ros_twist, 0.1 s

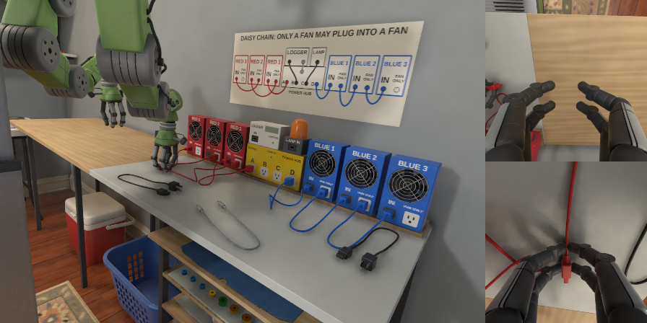R 439 191 18, -2 6 -100, -96 -27 0, 0, tips 18 -6 148, 18 10 147, -18 13 146, -18 -13 146. L 369 458 152, 8 0 -100, 0 100 0, 34, tips 18 25 146, 18 -25 146, -18 -25 147, -18 25 146. Base. Camera -167 -702 344, 74 62 -26, 65 -75 9

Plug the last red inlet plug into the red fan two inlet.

right_twist: {linear: {x: -0.002, y: 0.006, z: 0.024}, angular: {x: 0.00, y: 0.00, z: 0.00}}
right_gripper: {position: 0.000}
right_thumb: {thumb_x: 0.000, thumb_y: 0.000, thumb_z: 0.000}
right_index: {index_x: 0.000, index_y: 0.000, index_z: 0.000}
right_middle: {middle_x: 0.000, middle_y: 0.000, middle_z: 0.000}
right_ring: {ring_x: 0.000, ring_y: 0.000, ring_z: 0.000}
left_twist: {linear: {x: 0.000, y: 0.000, z: 0.000}, angular: {x: 0.00, y: 0.00, z: 0.00}}
left_gripper: {position: 0.034}
left_thumb: {thumb_x: 0.000, thumb_y: 0.000, thumb_z: 0.000}
left_index: {index_x: 0.000, index_y: 0.000, index_z: 0.000}
left_middle: {middle_x: 0.000, middle_y: 0.000, middle_z: 0.000}
left_ring: {ring_x: 0.000, ring_y: 0.000, ring_z: 0.000}
cmd_vel: {linear: {x: 0.000, y: 0.000}, angular: {z: 0.00}}
